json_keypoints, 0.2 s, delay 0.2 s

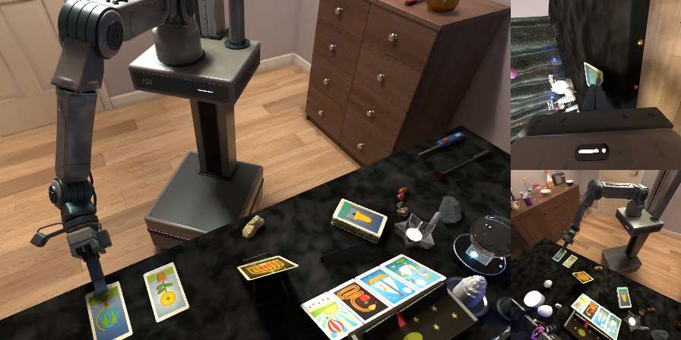R 758 126 27, 63 61 -49, -35 -34 -87, 0. Camera 980 528 692, -69 -20 -70, -29 96 0
{"arm": {"points": [682.6, 52.9, 85.6, 761.6, 129.1, 36.2, 754.6, 122.4, 18.7]}}

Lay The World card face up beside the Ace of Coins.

{"arm": {"points": [676.5, 46.8, 86.3, 757.4, 125.1, 41.7, 745.6, 114.0, 13.0]}}
